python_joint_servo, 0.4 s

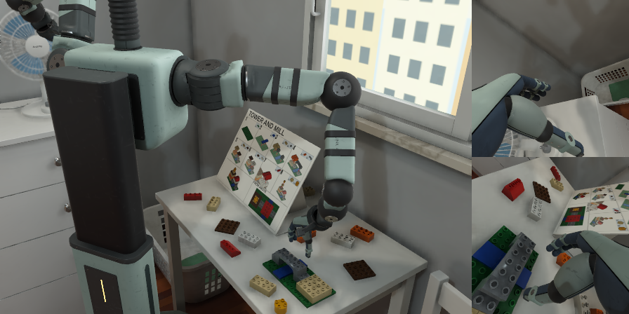R joints 102 72 -41 100 -60 -17 -122, 127 -438 74, -2 2 -100, 67 74 0, 63, tips 12 3 104, 20 77 105, 5 80 105, -8 34 55. L joints 157 -2 -95 132 -73 -26 -45, 276 427 466, 0 0 -100, -100 0 0, 81, tips 13 10 103, 18 -89 104, 3 -90 105, -11 -90 102. Torso joints 801. Base. Camera -792 -671 792, 82 38 -43, 41 -91 -1
right.servo_j([1.778, 1.257, -0.720, 1.751, -1.049, -0.294, -2.125])
right.gripper.move(0.063)
right.move_thumb(0.012, 0.003, 0.104)
right.move_index(0.020, 0.077, 0.105)
right.move_middle(0.005, 0.080, 0.105)
right.move_ring(-0.008, 0.034, 0.055)
left.servo_j([2.739, -0.035, -1.659, 2.307, -1.273, -0.449, -0.793])
left.gripper.move(0.081)
left.move_thumb(0.013, 0.010, 0.103)
left.move_index(0.018, -0.089, 0.104)
left.move_middle(0.003, -0.090, 0.105)
left.move_ring(-0.011, -0.090, 0.102)
torso.move(0.801)
base.move(0.000, 0.000, 0.000)

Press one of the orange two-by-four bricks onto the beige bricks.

right.servo_j([1.865, 1.294, -0.670, 1.672, -1.003, -0.192, -1.826])
right.gripper.move(0.049)
right.move_thumb(0.012, 0.008, 0.104)
right.move_index(0.019, 0.071, 0.105)
right.move_middle(0.005, 0.071, 0.105)
